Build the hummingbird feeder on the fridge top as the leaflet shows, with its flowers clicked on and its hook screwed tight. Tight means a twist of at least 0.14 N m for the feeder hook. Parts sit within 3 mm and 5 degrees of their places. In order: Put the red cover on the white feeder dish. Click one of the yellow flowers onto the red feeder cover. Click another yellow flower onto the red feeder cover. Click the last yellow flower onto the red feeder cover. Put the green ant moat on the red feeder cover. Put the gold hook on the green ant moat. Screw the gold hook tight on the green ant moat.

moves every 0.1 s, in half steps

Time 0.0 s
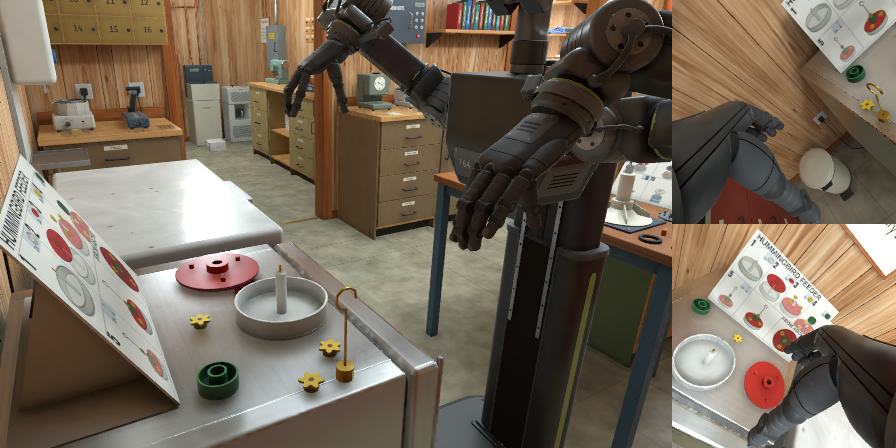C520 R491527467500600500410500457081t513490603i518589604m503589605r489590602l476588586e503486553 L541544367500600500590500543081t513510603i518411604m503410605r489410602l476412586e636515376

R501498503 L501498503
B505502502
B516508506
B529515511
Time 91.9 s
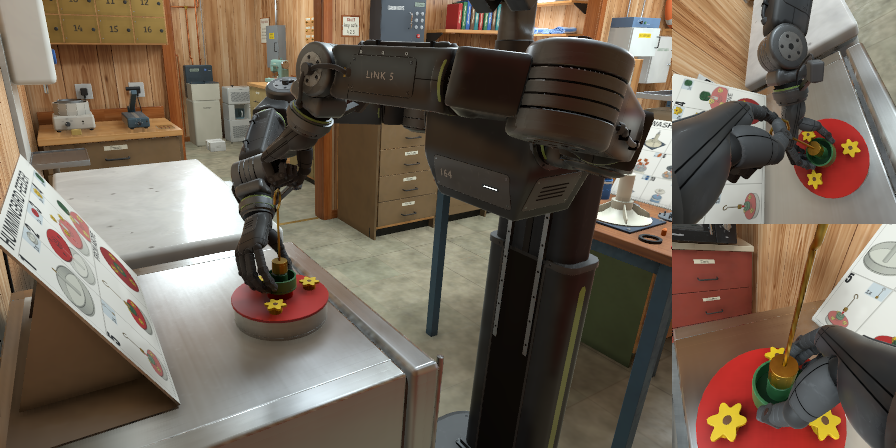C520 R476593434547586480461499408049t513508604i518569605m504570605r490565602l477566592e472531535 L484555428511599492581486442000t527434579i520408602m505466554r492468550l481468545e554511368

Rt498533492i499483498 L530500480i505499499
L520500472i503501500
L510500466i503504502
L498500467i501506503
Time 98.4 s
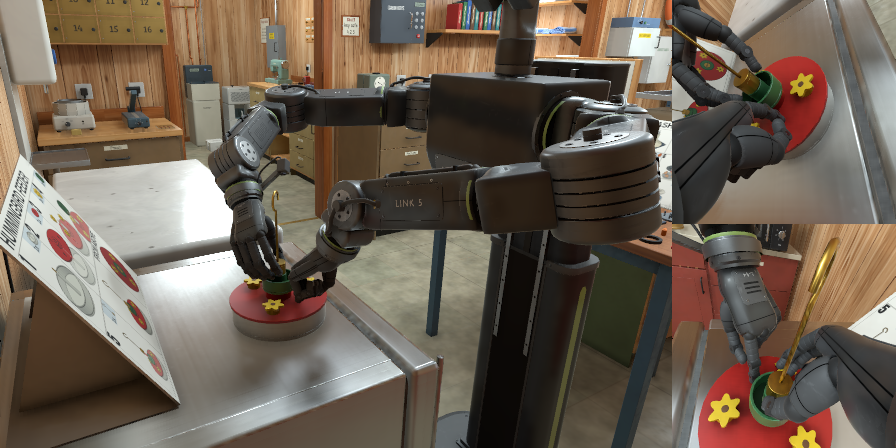C520 R475586434545589497493500400030t513519604i518562605m503563605r490562603l477565592e471535530 L494598418511599494585487449000t527434579i524408602m505466554r492468550l481468545e561531361

Rt504540481i499478493m500489497r500497500l500495500 Li501501500
Rt503532485i500485495m500492497r500498500
Rt505535479i500481492m500492497 L503514502495500493500i502502501
Rt505533480 L504512500i502502501
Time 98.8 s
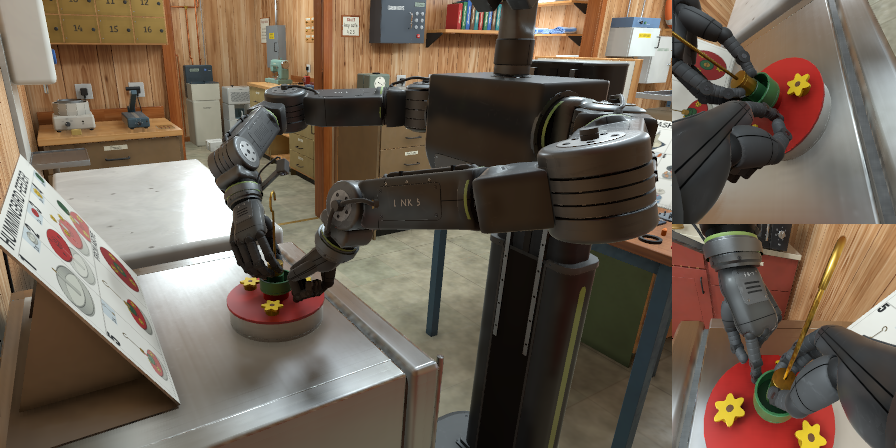C520 R475587434545589497492500400017t513528603i518556604m503559604r490559603l477560592e471535530 L493598419512599493585487449000t527434579i524406600m505466554r492468550l481468545e561531361

Rt506536478i499476490m501487496r500495500l500495500 Li502505502
Li502503502
Li502505503
Li502504502
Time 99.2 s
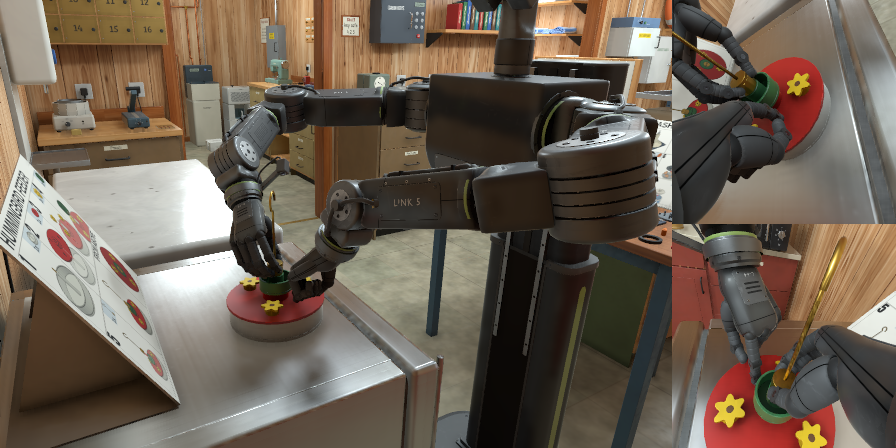C520 R475587434545589496492500400016t513528603i517555604m503558604r490554603l477555592e471535530 L494598419512599493585486449000t527434579i524405601m505466554r492468550l481468545e561531361

Li502505502
Li502504502
Li502505502
hold
R501498498502508501500
R501498498502524501500
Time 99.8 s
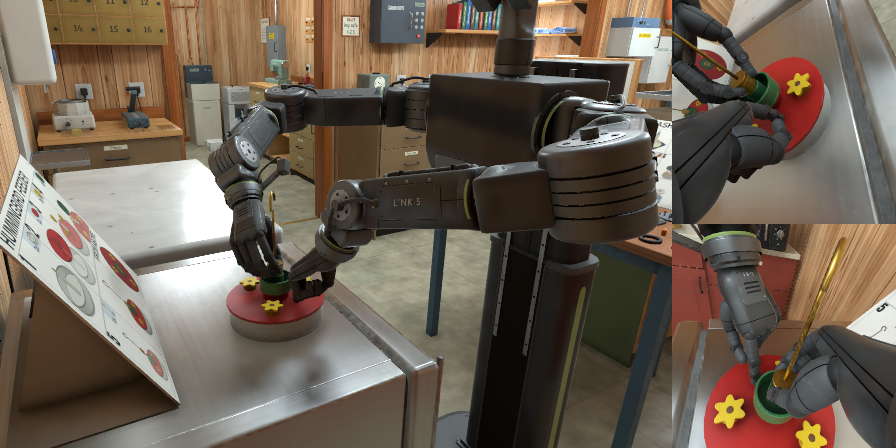C520 R475587434545589496490500400016t513528603i517555604m503558604r490554602l477555592e471535530 L493598419512599493585486449000t527434579i524405601m505466554r492468550l481468545e561531361

R503498499502538501500
R503498499500546500500e504456518 Li502506502
R503500499500544500500
R500500500498538499500
